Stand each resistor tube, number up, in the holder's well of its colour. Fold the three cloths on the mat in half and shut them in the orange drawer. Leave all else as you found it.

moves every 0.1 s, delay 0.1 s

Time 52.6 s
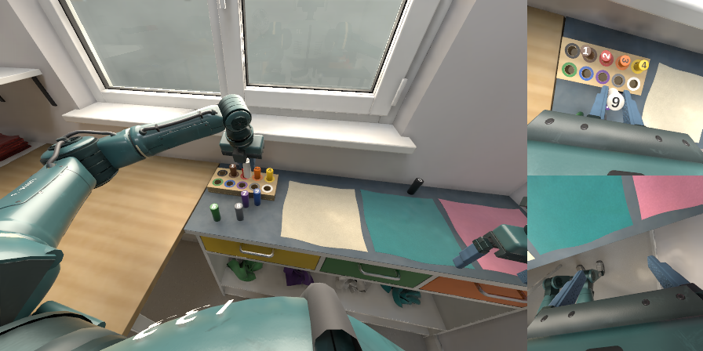C541 R622608293500600500596500473110e630559218 L488593369506594533598500482025e417553321 E515542

L534517508
L520529505
L508536502e507513498
L501531500
L499519500
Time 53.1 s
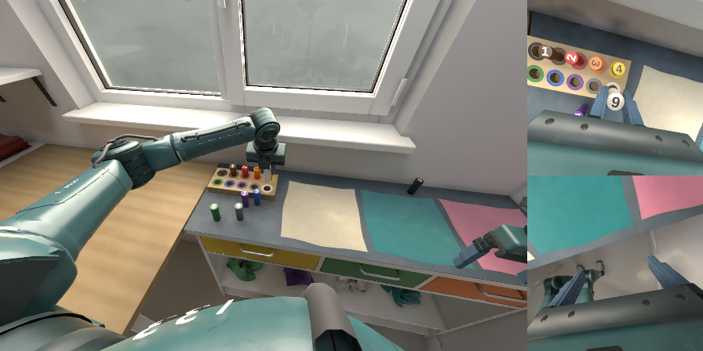C541 R622608293500600500596500473110e630559218 L502604372506594533598500482025e431558324 E515542

L499509499
hold
hold
hold
L500501501
L500504501
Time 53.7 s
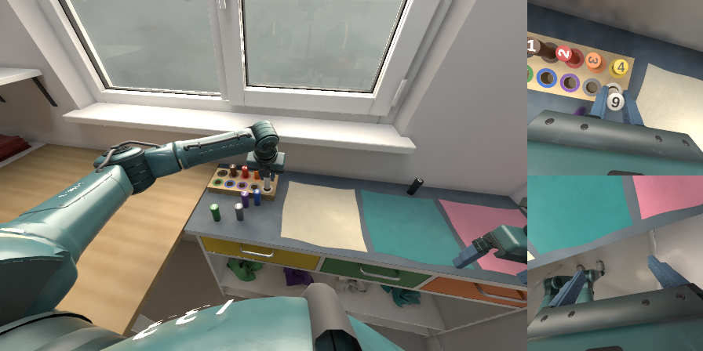C541 R622608293500600500596500473110e630559218 L502609372506594533598500482025e430560323 E515542

L501506500
L501506500
L500506500
L500506500
L500506500
